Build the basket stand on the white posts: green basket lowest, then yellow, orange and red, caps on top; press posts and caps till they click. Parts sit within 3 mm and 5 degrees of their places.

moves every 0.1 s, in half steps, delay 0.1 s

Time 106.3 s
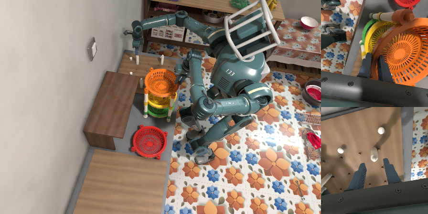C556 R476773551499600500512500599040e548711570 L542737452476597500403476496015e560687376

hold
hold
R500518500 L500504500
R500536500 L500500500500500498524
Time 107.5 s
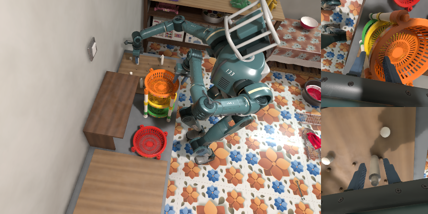C556 R476794551500600500512500599037e546719566 L542734451476597501403476496039e560686376

L497470447
L496486441500502500500
L493498425500504500500
L491502409
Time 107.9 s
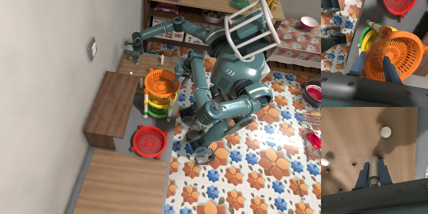C556 R476795551500600500512500599019e546719566 L541727441476597500403476497039e565684367

L492508399500502500500
R500496500 L492516399500502498500
R502480498 L491536403498504498500
R505458490 L491556409498504500500
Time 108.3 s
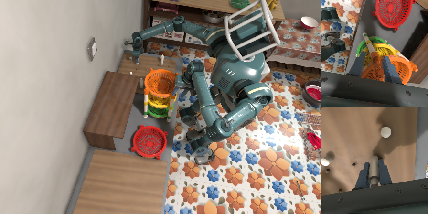C556 R476795551500600500512500599019e546719566 L539729421476597501403476499039e575690350

R515436469e509472515 L494568413498504500500
R525424446e509468515 L494570417
R533420431e509470513 L494572417500504500500
R538422421 L492572419
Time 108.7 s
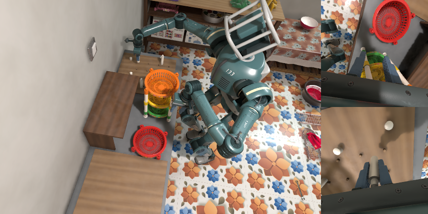C556 R479783545500600501512499599019e548714569 L537742403476597501403476502039e588699337

R538424417 L492570419
R538426417 L492570417498502500500
R538426415 L494570417498504500500
R538426415 L494570417
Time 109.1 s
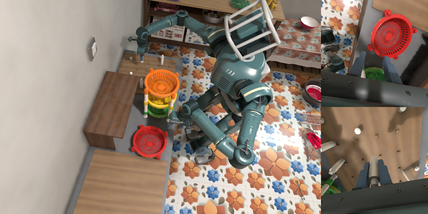C556 R486767528500600500512500599019e548710570 L535757386476597501403476504039e601707330

R538426417 L494568421500502500500e544512486
R538426419e472476475 L493562429500502500500
R538426417e471472469 L493546445500502502500
R538426417e467474463 L498532462
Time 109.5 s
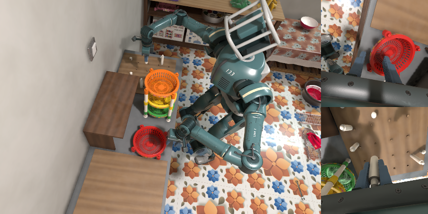C556 R495751510500600500512500599019e544706566 L534771369476597502403476506039e610710327

R538428417500500500500e464472454 L500516480
R538426417
R538430419e469456449 L500500500
R535436425e478440454
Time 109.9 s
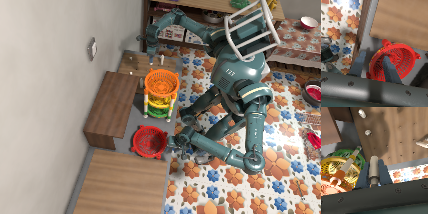C556 R503736493500600500512500599019e537700557 L534775364475597502403475507039e613711327

R528450438e486440458
R523466450e489458465
R525476444
R533478431
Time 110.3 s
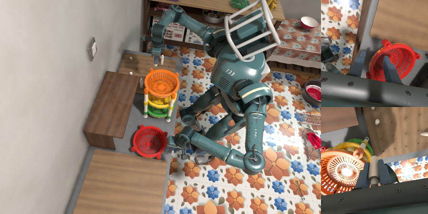C556 R509725479500600500512500599019e533689547 L534775364475597502403475507039e613711327

R541478411
R546480400
R548482396
R548482394e489470405
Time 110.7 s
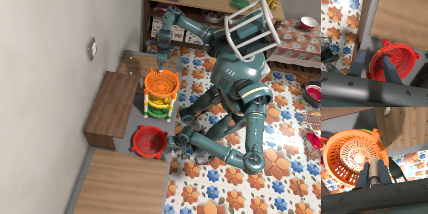C556 R517720462501600500512500599019e529685533 L534775364475597501403475507039e613711327

R548482394500500502500e497466403
R548482396
R545484404
R538486417
